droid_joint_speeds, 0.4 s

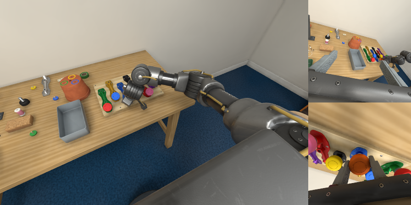R joints 64 21 -69 88 -74 -54 101, 646 -133 54, 57 2 -82, -49 81 -32, 47. L joints -19 61 64 142 -65 4 -64, 413 412 351, 84 -44 -31, -37 -89 25, 110. Torso joints 746. Base. Camera 119 -35 624, 59 -28 -76, -44 -90 0

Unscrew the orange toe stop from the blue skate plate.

[0.31, 0.03, -0.55, 0.04, 0.23, 0.26, -1.82, 0.68, 0.00, 0.00, 0.00, 0.00, 0.00, 0.00, 0.00, 0.00, 0.000, 0.000, 0.000, 0.000]
